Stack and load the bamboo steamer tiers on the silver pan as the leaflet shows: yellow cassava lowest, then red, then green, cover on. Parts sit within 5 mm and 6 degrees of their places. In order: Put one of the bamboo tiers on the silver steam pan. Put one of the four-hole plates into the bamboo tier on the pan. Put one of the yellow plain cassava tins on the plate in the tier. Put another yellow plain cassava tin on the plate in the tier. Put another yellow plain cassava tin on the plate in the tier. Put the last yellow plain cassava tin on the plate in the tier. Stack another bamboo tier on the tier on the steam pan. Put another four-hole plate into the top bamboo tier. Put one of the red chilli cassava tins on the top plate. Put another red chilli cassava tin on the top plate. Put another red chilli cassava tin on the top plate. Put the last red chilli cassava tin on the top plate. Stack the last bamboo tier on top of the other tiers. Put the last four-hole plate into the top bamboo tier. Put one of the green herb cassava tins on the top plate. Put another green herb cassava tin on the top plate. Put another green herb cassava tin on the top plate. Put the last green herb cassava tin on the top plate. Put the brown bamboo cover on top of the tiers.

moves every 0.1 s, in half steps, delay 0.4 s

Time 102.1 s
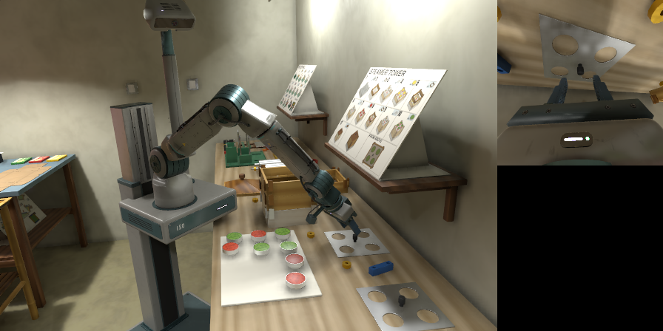C517 R580640508551582526456499590050e489531495

R500512500
hold
hold
hold
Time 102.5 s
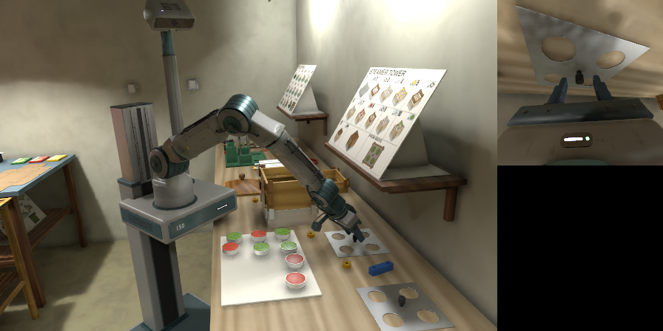C517 R583649510552582525457499590050e492537494

R501500498498500499460
R501500498498500499460
R500500500500500500462
hold
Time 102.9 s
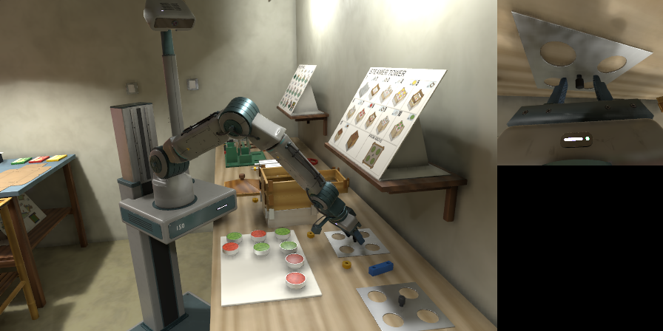C517 R583649510552582525457500590050e492537494

R500498500
R498486499
R494468498
R482442492
R467420485500502500500
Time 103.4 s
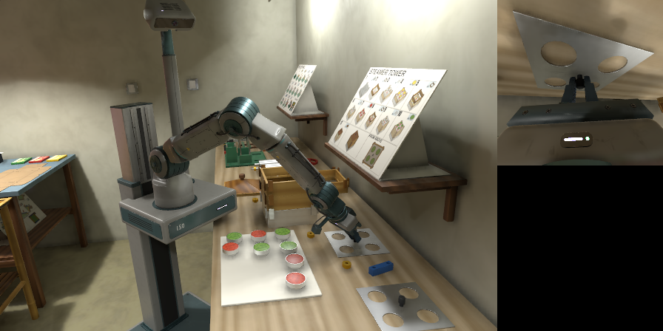C517 R583650510552582525457500590015e493537494

R455404477500506500500
R450398473500508500500
R446400472500512500500
R443400468500516500500e429418535
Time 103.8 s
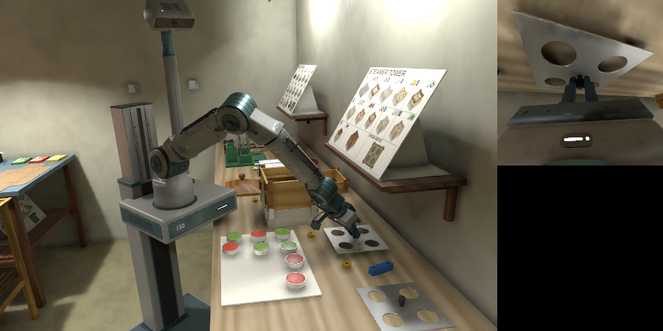C517 R581642509552582525457500590015e487529495

R442402466500520500500e430420546
R446404465500526500500
R456414475502534501500
R465424486502538501500
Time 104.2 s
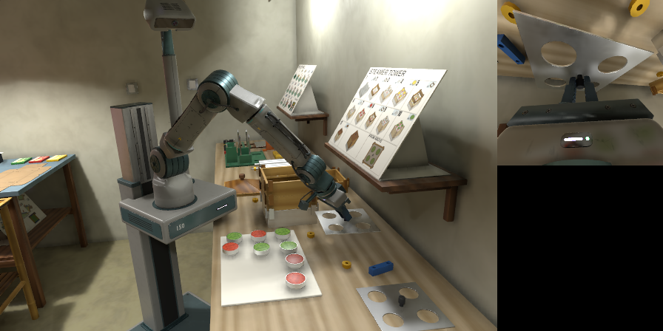C517 R571622503554582520464500593015e473512500

R480440508500540500500
R491454527500540500500
R500468544500538500500
R504476552500534500500
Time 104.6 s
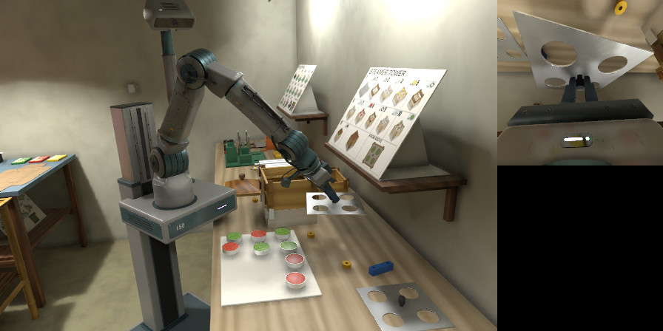C517 R560603497557582510484500599015e461498513

R504482556499530502500e504488582
R506486559500528500500e502492577
R501490559500528500500e503496575
R500492563500526500500e500498576
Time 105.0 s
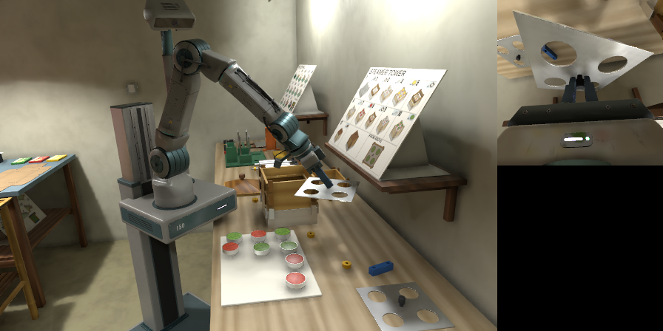C517 R559595503557582494511500599015e460492531

R499490565500526500500e498500575
R497492566500526500500e497502573
R493494571500528500500e492502569
R486494586500532500500e487504570
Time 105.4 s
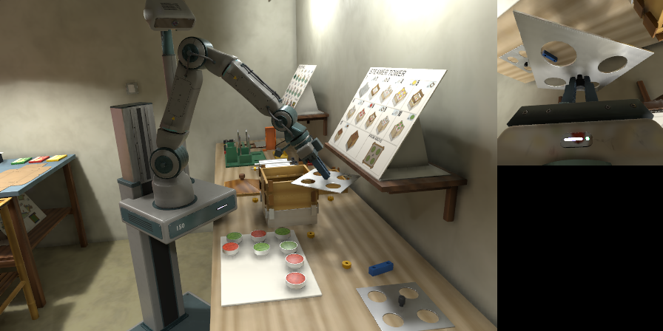C517 R560592515555582483530500595015e460491547

R477494600501538498500e480506573
R465494606501540498500
R454496605500540500500
R444500599500540500500
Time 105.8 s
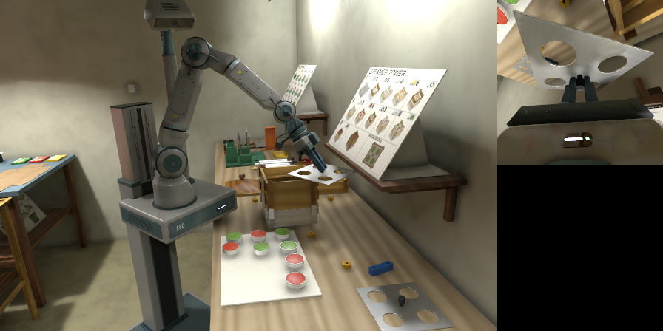C517 R559591528550582473547500588015e459491561

R433506594500542500500
R422514583502542501500
R420524570502538501500
R436540546502528501500
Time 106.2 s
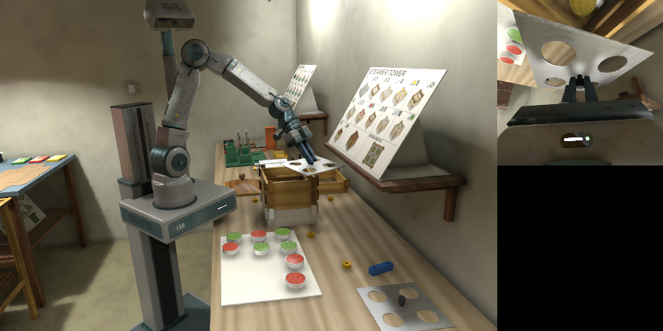C517 R551590549541582460570500572015e453493575

R458550524500516500500
R478548508
R491536501501502503500
R498518499
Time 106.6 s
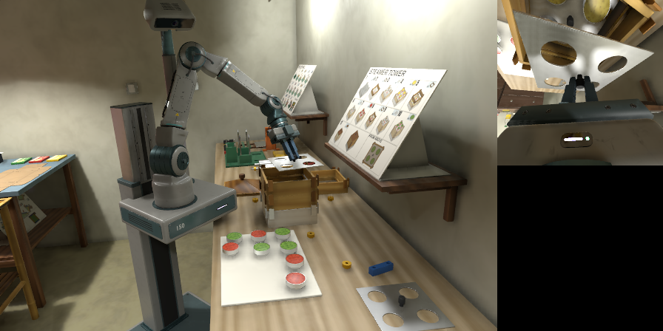C517 R537593565530581450587499550015e448494583

hold
hold
hold
hold
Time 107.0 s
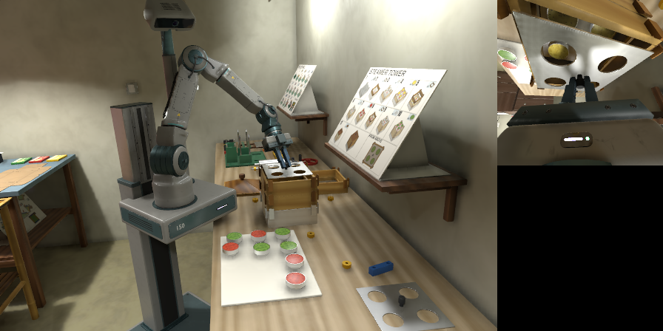C517 R533602567526582449589500546015e450497588

hold
hold
R502502501498500499500
R504506501
R504516501498502499500
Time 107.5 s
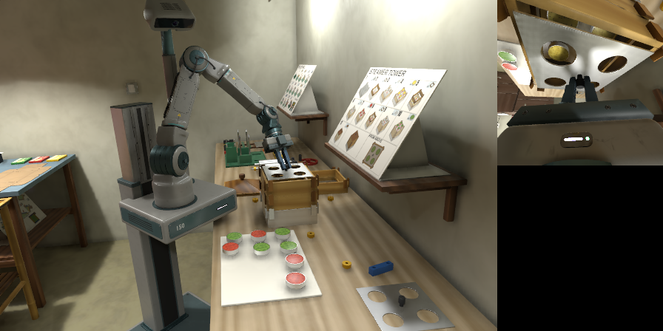C517 R533602567526582449589500546015e450497588

R500528500
R500538500
R498542499
R500536500
R500526500
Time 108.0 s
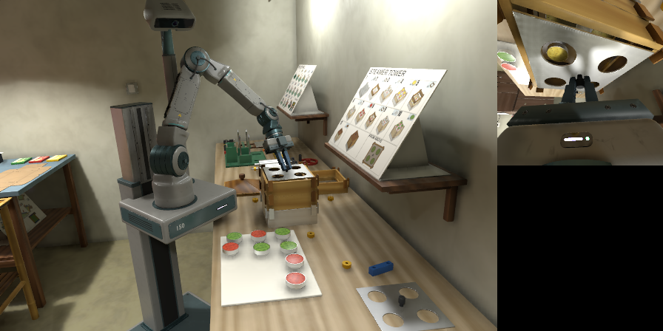C517 R534604567526581448589500545015e452499591

R498512499
hold
hold
R499504497500500500540
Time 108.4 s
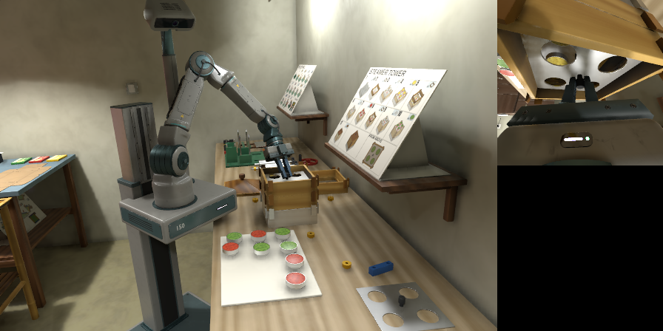C517 R534612567526581448589500545015e455503595

R499504497500500500540
R500502500500500500527
hold
hold
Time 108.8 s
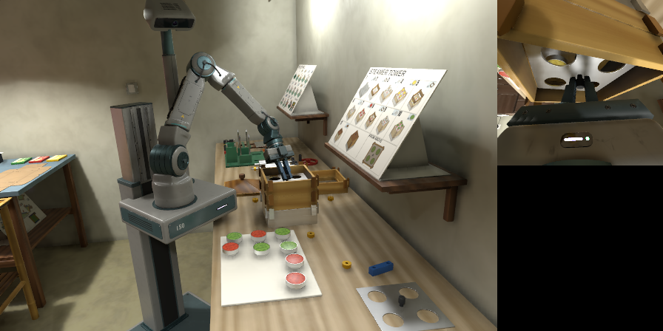C517 R533613567526581448589500545033e456503595

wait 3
R500482500
R501464498
R499440496500498500500
R502430488500496500500
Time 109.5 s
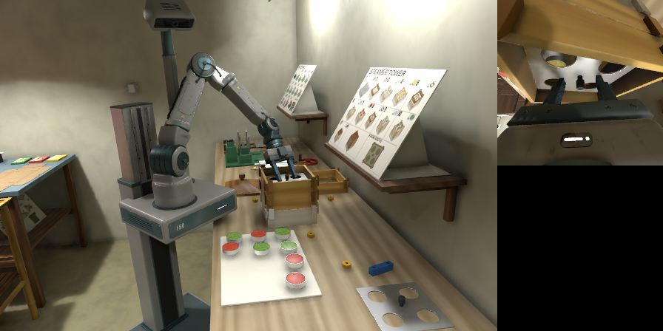C517 R533613567526581448589500545060e456503596

R514434458504488501500
R526450422505480504500
R532474397507474504500
R530492390507470504500
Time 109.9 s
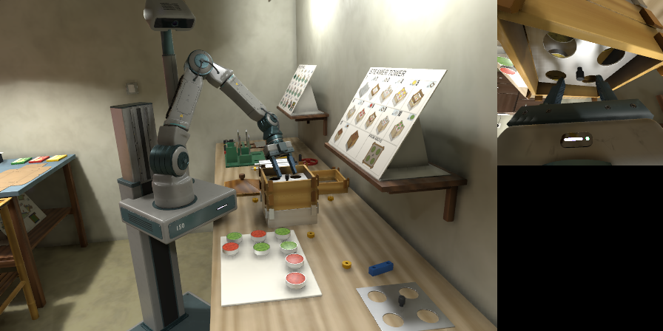C517 R534605567527581448589500546060e451498589

R527504389506468506500
R520512389506468506500
R516518389506470506500
R511520392508470507500e527498437
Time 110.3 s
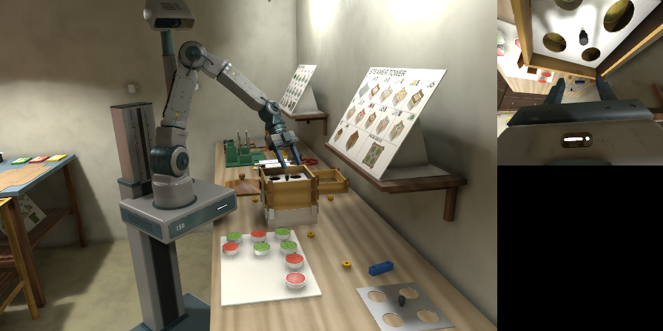C517 R538596551532584456581500558060e451492573

R506522394506470506500e528502440
R502524399504470506500e528504435
R497526402504472508500e528506427
R493526401504472508500e528508423
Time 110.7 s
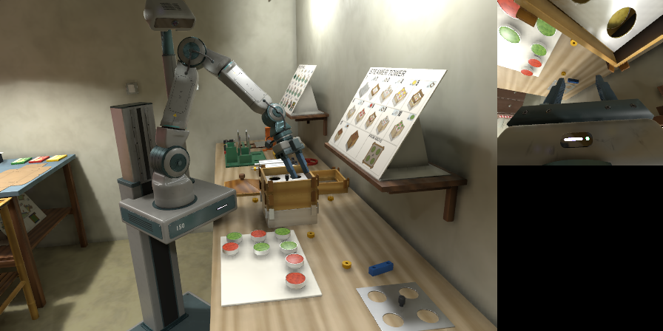C517 R542599529536588467567501575060e456490560

R489530401504472508500e527512420
R484534402504470508500e522516415
R480536401504470508500
R477540398502470507500
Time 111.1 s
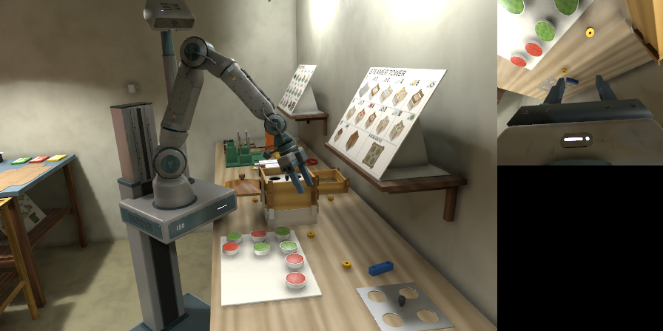C517 R542604508537590478551500586060e462491545

R472542396501472509500
R466546398501472509500
R463550401501472509500
R460556404501472509500
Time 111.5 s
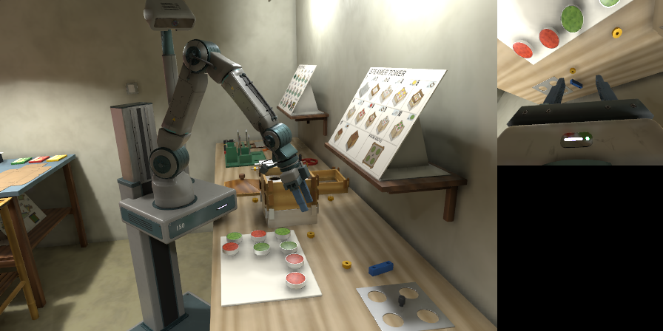C517 R539611488535593488532500595060e466495527

R462560411499476508500
R466562425500480506500
R472556444501484504500
R484546467499490502500
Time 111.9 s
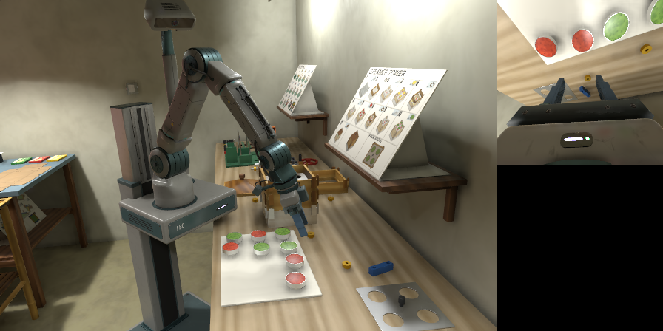C517 R533620470531595495515500599060e467501513

R492532485
hold
hold
R500500500
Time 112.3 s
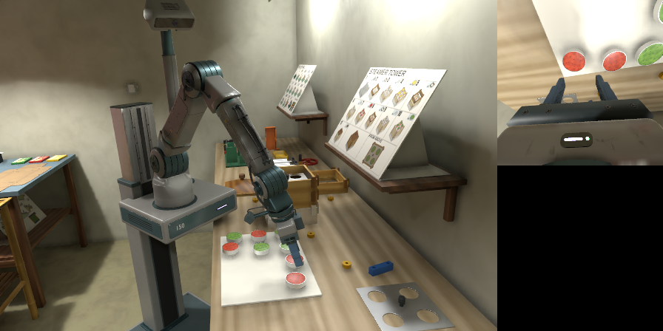C517 R525633454527596501499500600060e468512495

hold
hold
hold
R499510502501500503517
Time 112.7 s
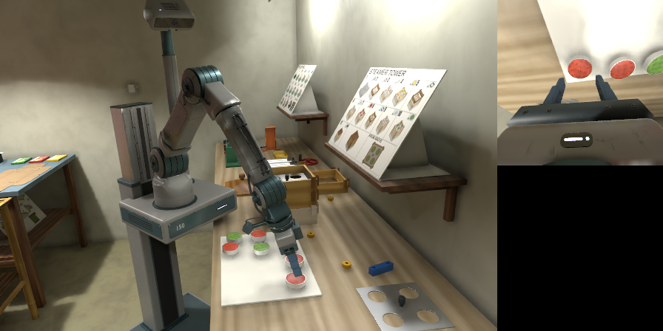C517 R525636453527596500498500600060e468513494

R499524502
R500540500
R498548499
R498540499
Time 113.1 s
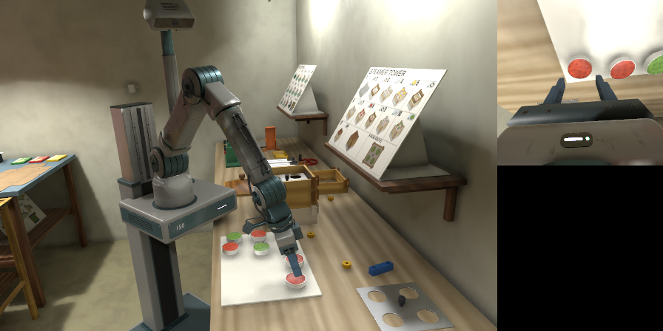C517 R525637453526596500498500600077e469513494

R500528500
hold
R500504500
hold
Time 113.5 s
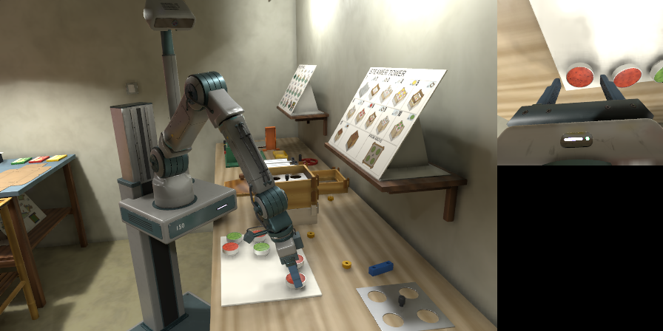C517 R525645453526597501498500600077e471518490

hold
R500500500500498500460
R498500499500498500460
R498500499500500500460
R499500502500500500490
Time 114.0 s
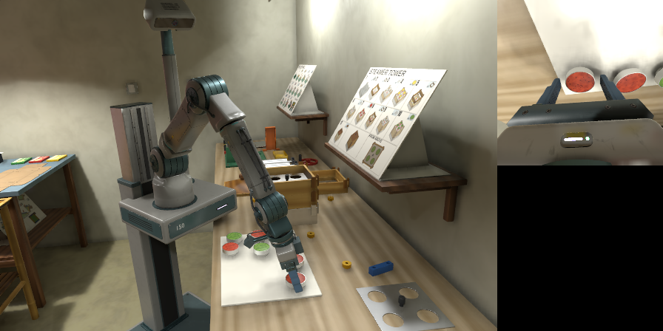C517 R525647453526597501498500600077e471519489

R501492503500500500490
R500478500500500500490
R504458508
R511438523500496500500
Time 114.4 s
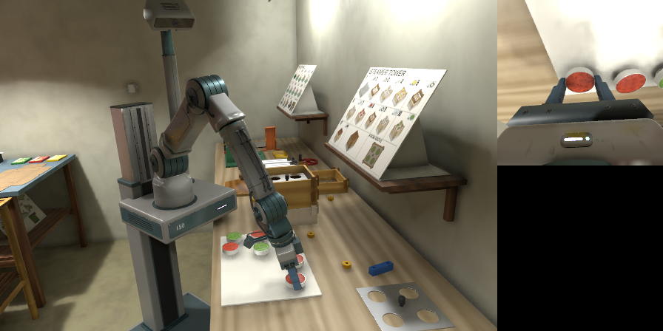C517 R524647453526597501497500600054e471519489

R523424544500492500500
R534422564500488500500
R537426578500486500500
R539432585502484501500e500460570
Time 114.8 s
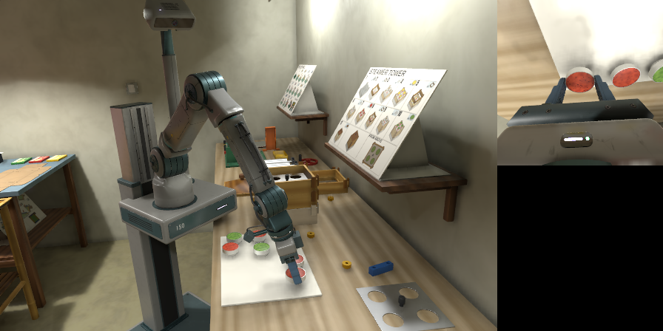C517 R525639455526597501497500600054e470514493

R538436589502484501500e499464567
R537442592500482500500
R534444596500482500500
R531446597500482500500
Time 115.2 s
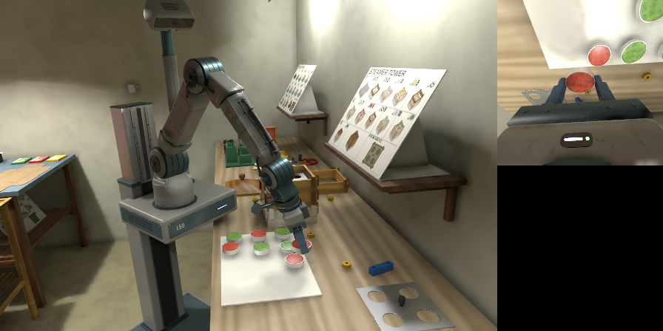C517 R533624469526597503487500599054e469505507

R530448599500482500500
R527450602502482501500
R523452602502482501500
R520454604500482500500
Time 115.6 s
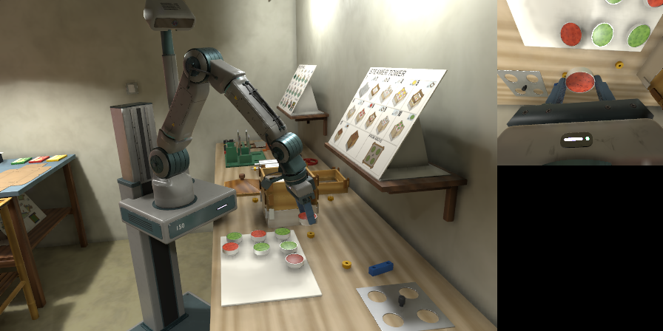C517 R540612489525597506475500597054e467499519

R517456607500482500500
R513458608500480500500
R508462608502480501500
R506464609502480501500
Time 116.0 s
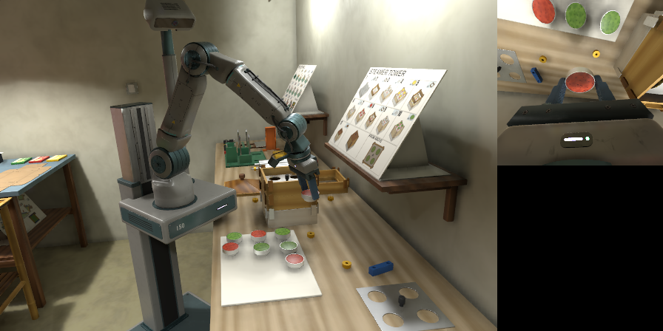C517 R545603509524597510463500593054e464494528

R503466611500482500500
R501470612500482500500
R496474613500480500500
R492478613502480501500
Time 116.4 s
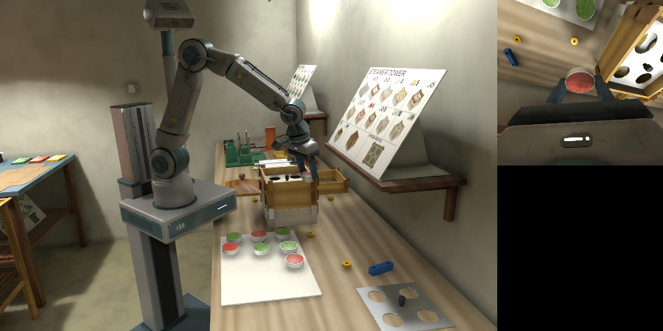C517 R548595531522597513451500587054e461491536

R485488613502480501500
R484496613500480500500
R481516608500482500500
R481540595500484500500
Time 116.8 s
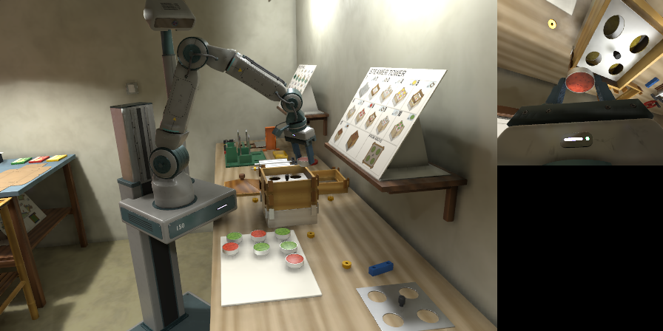C517 R547589554520597516440500580054e458490542

R485560569502488501500
R492568535
R497562509
R498546499
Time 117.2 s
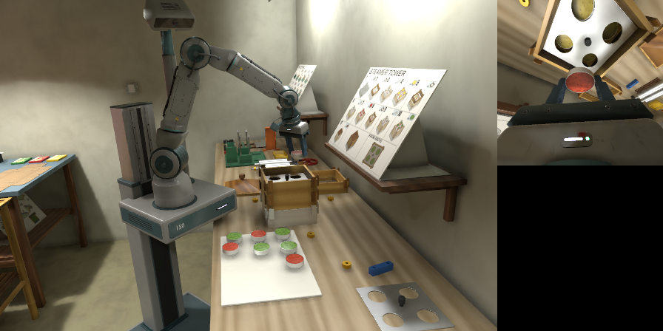C517 R544592576518597518430500571054e460491547

R498526499
R500510500
hold
hold
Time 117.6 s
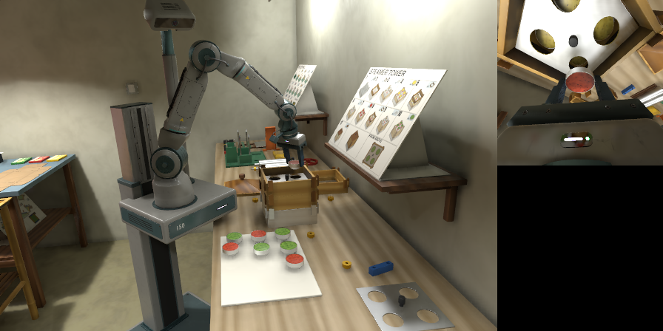C517 R543604581517597519428499569054e467494547

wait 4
R499512497498500499500
R499524496
R501534498
R501532498
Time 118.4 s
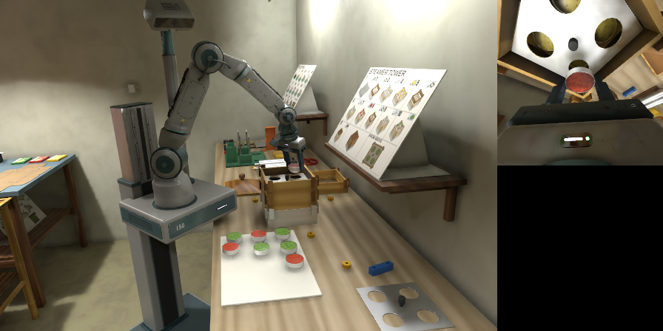C517 R543606581517597519428499569054e468494547

R500526500
R500520500
hold
hold
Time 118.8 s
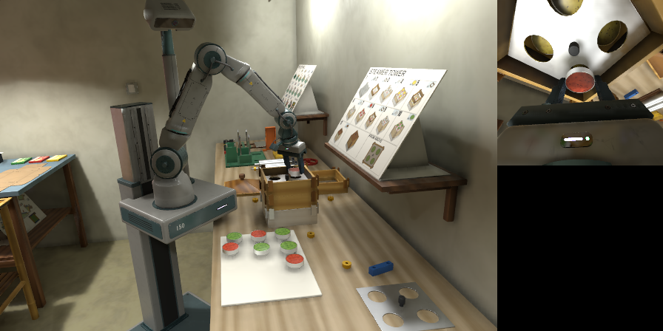C517 R543612580517597518428500569054e471496548

hold
R499500497501500498510
R501500498501500498507
hold
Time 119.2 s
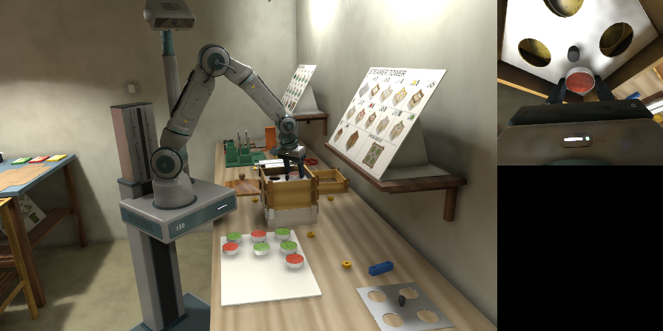C517 R543614580517597518428500569054e473497548

hold
hold
hold
R498484499
R498466499
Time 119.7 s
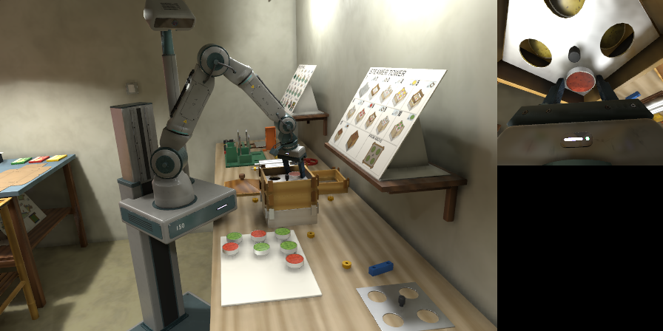C517 R543614580518597519428500569061e472496548

R500442500
R501430496
R509422472499502502500
R516424440499504502500
R522440410499506502500
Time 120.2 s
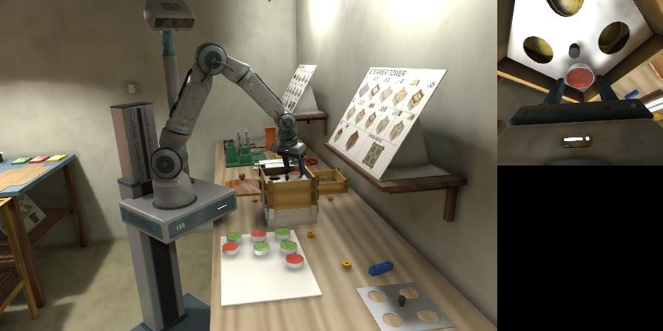C517 R543608580518597518428500569061e469494547

R523460394497506501500e485496480
R519480386497508503500e496500480
R514490382497508501500
R508498380497508501500
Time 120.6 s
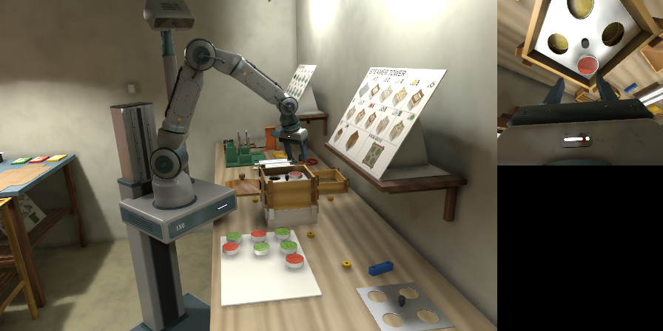C517 R546593570518597518430500571061e461491544

R502504380497506501500
R495512382497506503500
R491518383499508504500
R484524385499508502500
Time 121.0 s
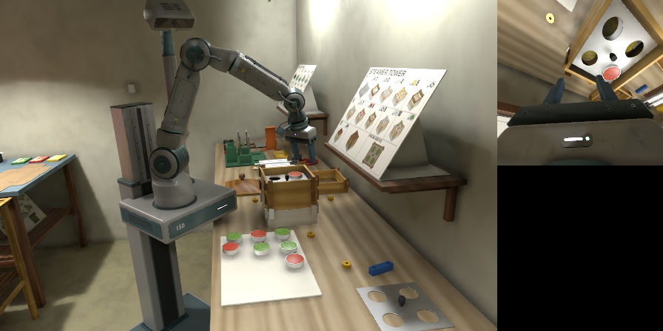C517 R548590546518597515434500575061e461491539

R479528387497508501500
R471536391497508501500
R468542394497506501500
R462550399497506501500
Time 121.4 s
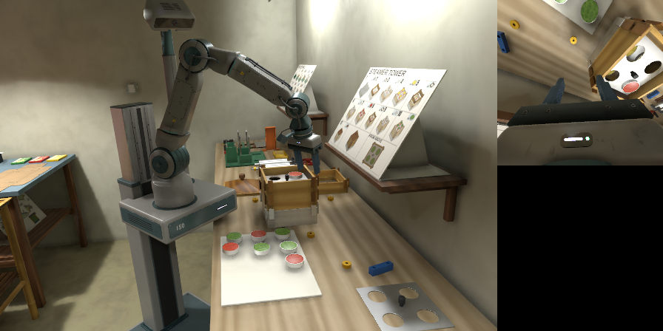C517 R546594522516598514437500578061e462493532

R460556404497506501500
R458564410497506501500
R460574419497506501500
R460584430499506502500
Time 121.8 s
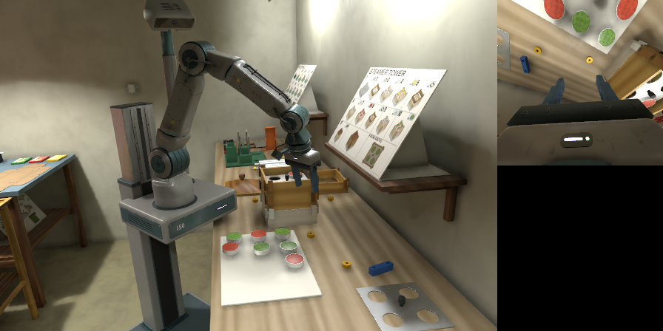C517 R540602501516598511441500581061e463495524

R465592442499504502500
R474592458499504502500
R484586473
R492566487
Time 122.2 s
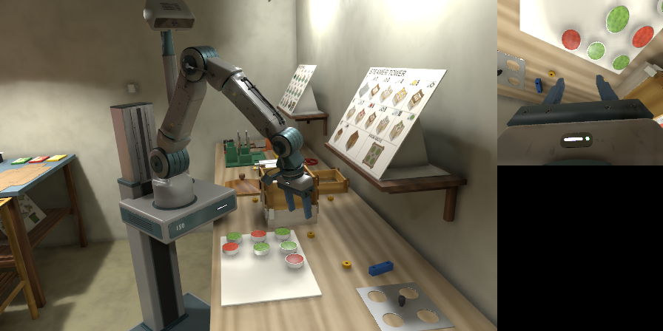C517 R531617484515598510444500583061e466500513

R496544494498500499500
R499520497
hold
hold
